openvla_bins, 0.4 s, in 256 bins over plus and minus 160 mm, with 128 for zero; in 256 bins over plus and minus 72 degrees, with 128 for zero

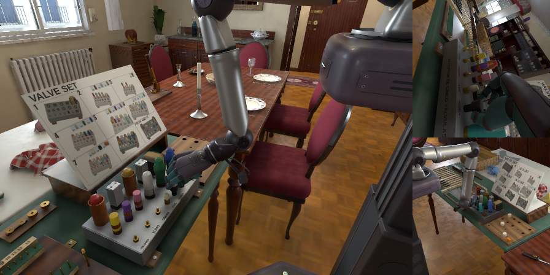R -94 141 686, -55 60 58, -71 4 -71, 12, tips 15 27 125, 15 65 126, 6 44 74, -10 40 66, -21 39 59. Base. Camera 558, 2 -87 -49

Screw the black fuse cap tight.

128 129 127 127 188 162 0 128 135 126 129 121 126 128 128 124 128 128 125 129 129 125 128 128 128
